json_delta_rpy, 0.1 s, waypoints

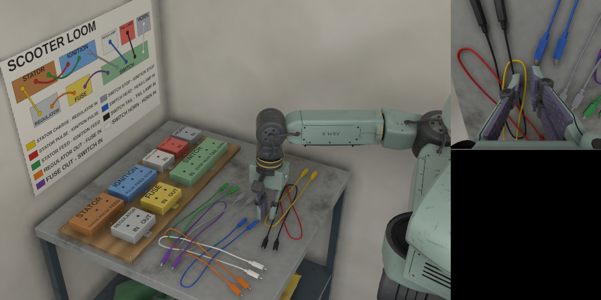R 642 -145 22, 0 0 -100, 97 24 0, 14. Base. Camera 67 708 892, 53 -64 -56, -77 -64 -1

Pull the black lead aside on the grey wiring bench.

{"arm": {"position": {"x": 0.0, "y": 0.0, "z": -3.0}}, "base": {"forward": -0.2, "left": 0.5, "turn_left": 0.0}}
